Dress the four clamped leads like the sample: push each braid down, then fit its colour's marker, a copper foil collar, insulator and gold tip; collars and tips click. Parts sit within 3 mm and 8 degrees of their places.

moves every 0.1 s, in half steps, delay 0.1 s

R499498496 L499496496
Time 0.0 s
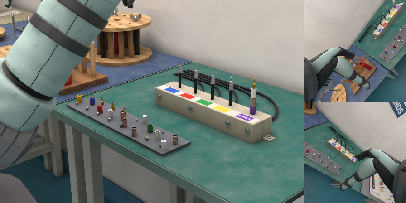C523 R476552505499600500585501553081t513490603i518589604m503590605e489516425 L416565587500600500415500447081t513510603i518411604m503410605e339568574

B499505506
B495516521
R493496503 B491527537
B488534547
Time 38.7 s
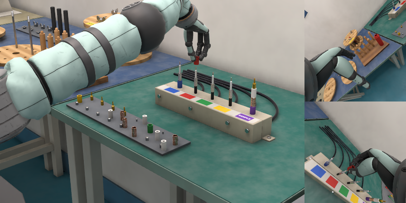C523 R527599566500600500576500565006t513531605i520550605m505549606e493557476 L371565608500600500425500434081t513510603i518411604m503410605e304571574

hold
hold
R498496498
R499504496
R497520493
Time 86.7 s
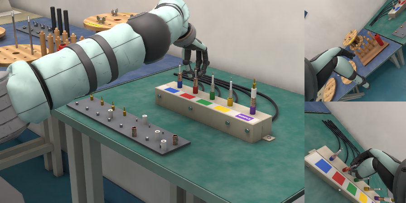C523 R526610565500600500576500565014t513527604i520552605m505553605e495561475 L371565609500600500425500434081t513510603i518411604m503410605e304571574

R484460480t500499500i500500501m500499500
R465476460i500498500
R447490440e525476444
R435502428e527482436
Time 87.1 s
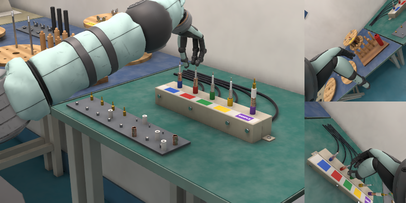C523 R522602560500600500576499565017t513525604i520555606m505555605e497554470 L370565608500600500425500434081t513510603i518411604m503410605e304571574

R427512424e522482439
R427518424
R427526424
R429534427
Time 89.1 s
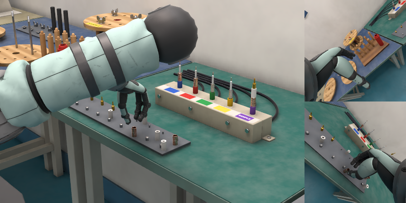C523 R486623524500600500576500565017t513525604i520554606m505554605e505553448 L371565608500600500425500434081t513510603i518411604m503410605e304571574

R500528498
R500520498
R499510496
hold
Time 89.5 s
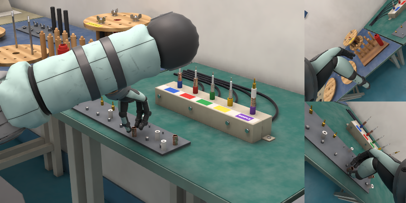C523 R487629524500600500576500565017t513525604i520554606m505554605e506556449 L371565608500600500425500434081t513510603i518411604m503410605e304571574

hold
R500496498
hold
hold
Rt500504500i500494500m500495500
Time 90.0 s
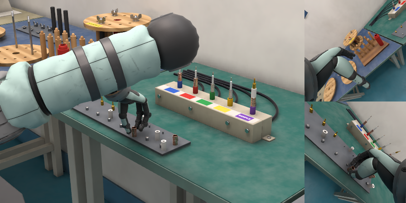C523 R487629524500600500576500565017t513525604i520554606m505554605e506557449 L371565608500600500425500434081t513510603i518411604m503410605e304571574

hold
Rt500504500i500494500m500495500
Rt500504500i500493499m500495499
Rt500504500i500494500m500495500
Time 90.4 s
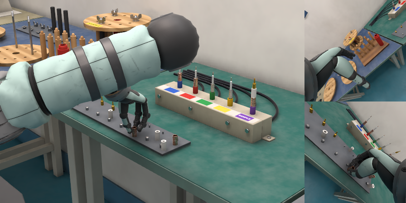C523 R487629524500600500576500565008t513528604i520548606m505549605e506556449 L371565608500600500425500434081t513510603i518411604m503410605e304571574

Rt500499500i500494500m500495500
Rt500502499i499498499m500500499
Rt501507498i499497498m500498498
Ri499499499m500500499
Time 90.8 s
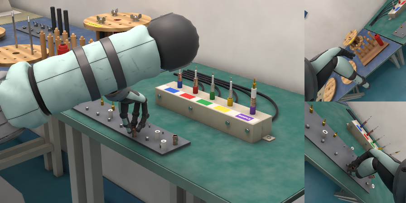C523 R487629524500600500576500565005t513527605i520544606m505547605e506556449 L371565608500600500425500434081t513510603i518411604m503410605e304571574

Rt501509498i500499499m500497499
R500486498
R500464498
R506440501
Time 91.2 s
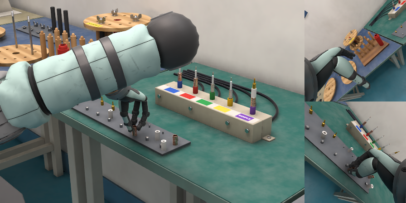C523 R487627524500600500576500565003t512529605i520543606m505547605e506556449 L371565608500600500425500434081t513510603i518411604m503410605e304571574

R519420508
R535416517
R550422526
R563436533m500496499
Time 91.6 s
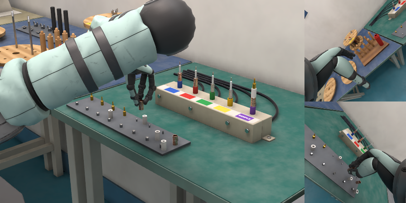C523 R492611527500600500576500565003t512529605i520543606m505547605e504548445 L371565608500600500425500434081t513510603i518411604m503410605e304571574

R572448539t502508498i499499499
R577460544
R581470545t502509498
R583478545
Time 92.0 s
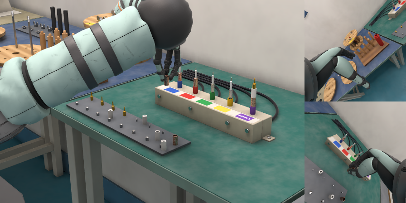C523 R509600537499600500576501566003t512529605i520543606m505547606e503547447 L371565608500600500425500434081t513510603i518411604m503410605e304571574

R582486547
R580492549
R580498549
R567504542
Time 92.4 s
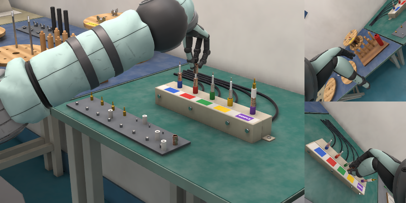C523 R527598548499600500576501566003t512529605i520543606m505547606e502550456 L371565608500600500425500434081t513510603i518411604m503410605e304571574

R547506530
R527504516
hold
R501500496
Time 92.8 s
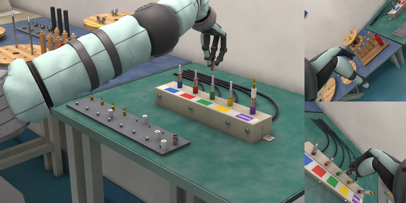C523 R536599554499600500576500566003t512529605i520543606m505547606e499555466 L371565609500600500425500434081t513510603i518411604m503410605e304571574

hold
hold
R500510500
R500524500
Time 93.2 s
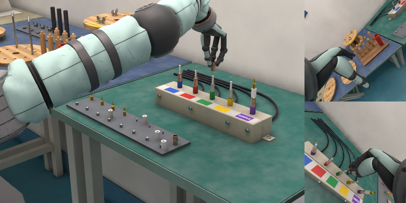C523 R536599554500600500576500565003t512529605i520543606m505547606e499556466 L371565608500600500425500434081t513510603i518411604m503410605e304571574

R500530500
R498530498
R499536496t502509497i500500499m500496498
R499540496
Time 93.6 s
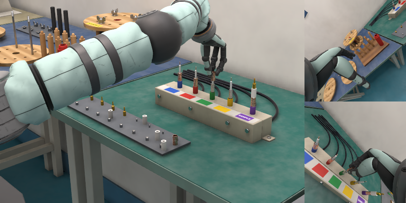C523 R537607555500600500576500565003t512529605i520543606m505547606e500559467 L371565608500600500425500434081t513510603i518411604m503410605e304571574

R498532498
R498520498
R499510496
hold
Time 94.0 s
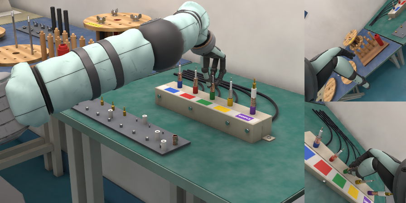C523 R536614555500600500576500565003t513529605i520543606m506546605e501562467 L371565608500600500425500434081t513510603i518411604m503410605e304571574

hold
Rt501507498m499497499
R500498498t500502499m500499499
Rt500499500i500501500m500501500
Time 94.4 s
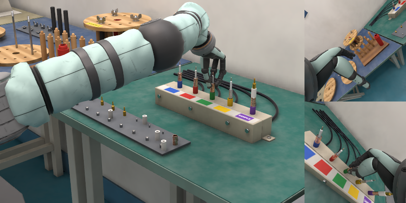C523 R536614555500600500576500565003t513529605i520543606m505546605e501563467 L371565608500600500425500434081t513510603i518411604m503410605e304571574

Rt500499500i500502501
Rt501499500i500503501m500502500
Rt501498500i500504501m500503500
Rt501496500i500510501m500506500
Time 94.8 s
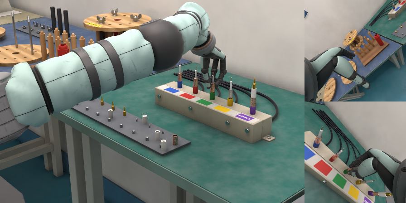C523 R537614555500600500576500565007t513526605i519544606m506548605e501563467 L371565608500600500425500434081t513510603i518411604m503410605e304571574

Ri500513500m500505500
Rt500500499i501511500m500503500
Rt500503499i501506499
Ri501499499m500499500
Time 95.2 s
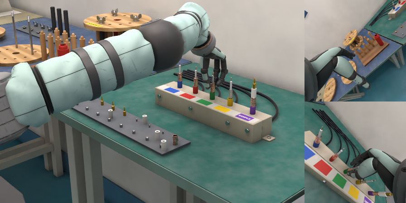C523 R537614555500600500576500565017t513524605i520554607m506553605e501563467 L371565608500600500425500434081t513510603i518411604m503410605e304571574

hold
R499494496
R499486496i500499499
R499478496
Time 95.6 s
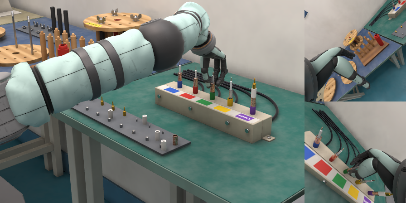C523 R537613555500600500576500565013t513526604i520552606m506552605e501562467 L371565608500600500425500434081t513510603i518411604m503410605e304571574

R495478493
R492484488
R494492491
hold
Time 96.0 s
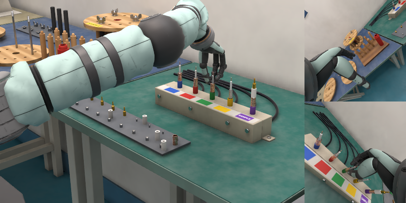C523 R536610554500600500576500565013t513526604i520552605m506552605e501560465 L371565608500600500425500434081t513510603i518411604m503410605e304571574

hold
Rt499501500i500498500m500497500
Rt499503500i500496500m500495500
Ri500496500
Rt500503500i500496500
Rt501500500i499500500m500499500
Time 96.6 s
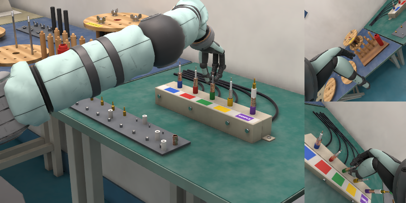C523 R536610554500600500576500565008t512528604i520549605m506548605e501560465 L371565608500600500425500434081t513510603i518411604m503410605e304571574

Rt501503499i499499499m500498498
Rt501506498i499497499m499496498
Rt501508497i499496498m499495497
Rt500507498
Ri500498499m500497499
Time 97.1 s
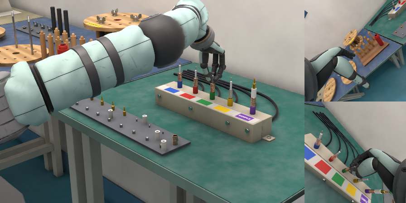C523 R536610554500600500576500565000t514534602i519546604m505546604e501560465 L371565608500600500425500434081t513510603i518411604m503410605e304571574

Rt500501500i500499500
R499496496t500499501i500500501m500500501
Rm500499500
R499498496i500499500
Rt500501500
Rt499496502i501502501m501503502
R499500496m501504502
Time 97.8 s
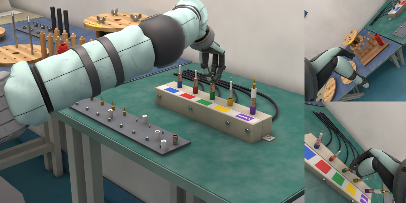C523 R536610554500600500576500565000t513535603i519545604m505544604e501560465 L371565608500600500425500434081t513510603i518411604m503410605e304571574

R499502496i501503501
Rm500503501
Rm500502500
Ri500499500m500502500
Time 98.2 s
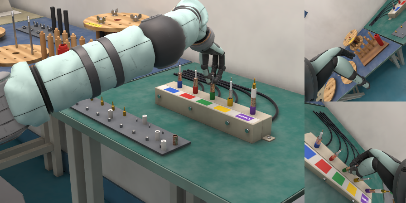C523 R536611553500600500576500565004t513531605i520548606m506548606e501560465 L371565608500600500425500434081t513510603i518411604m503410605e304571574

hold
hold
hold
Rm500499500
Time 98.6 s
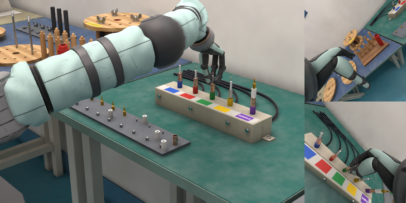C523 R536611553500600500576500565005t513531605i520547606m506549606e501560465 L371565608500600500425500434081t513510603i518411604m503410605e304571574

hold
Rm500498500
hold
R499498496
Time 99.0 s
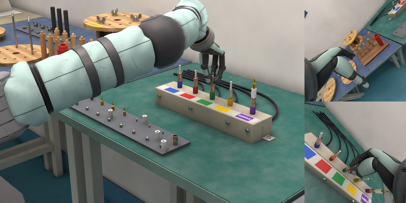C523 R536611553500600500576500565004t513531605i520547606m506548606e501560465 L371565608500600500425500434081t513510603i518411604m503410605e304571574

R499502496
R497506493m500499499
R497514495
R499520496m500499500
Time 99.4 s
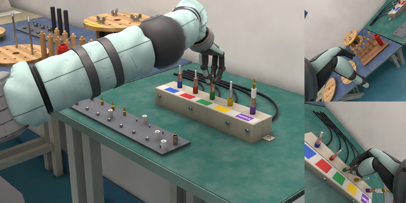C523 R535611553500600501576499565004t512531605i520547606m506547605e502560464 L371565608500600500425500434081t513510603i518411604m503410605e304571574

R499526496
R499528496
R499528496m500500503
Ri499500500m500501504
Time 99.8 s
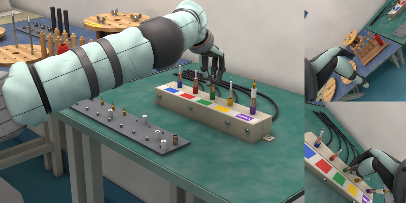C523 R536612554501600501575498566003t512531605i521547606m505546602e502561465 L370565608500600500425500434081t513510603i518411604m503410605e304571574

R497526493
Ri499500499m500502505
Rm500503506
hold
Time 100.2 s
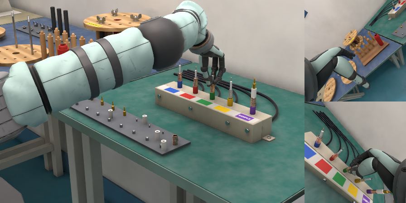C523 R536612554501600501575498566002t512531605i520547605m505545602e502562465 L370565608500600500425500434081t513510603i518411604m503410605e304571574

Rm501504506
Rt500498500i500502500m501507506
R498520491t500494499i500508500m501514506
R497514493i500509500m500516506
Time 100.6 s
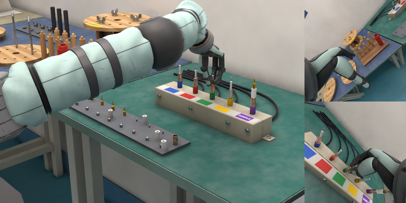C523 R536612554501600501575498566004t512530605i520548605m505545603e502561465 L370565608500600500425500434081t513510603i518411604m503410605e304571574

R499508494t500495500i500508500m500516506
R501498496i500502500m500517506
R503482496m501517506
R503462496i500498501m501516505
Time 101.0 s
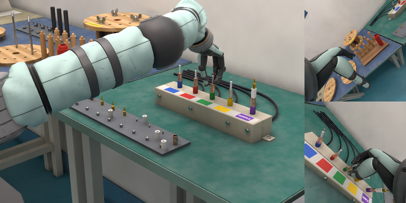C523 R535611553500600500576500565018t512525604i520556605m505554606e501561464 L371565608500600500425500434081t513510603i518411604m503410605e304571574

R497452495m500500499
R492454488m500492497
R482468468m500490496
R470484447
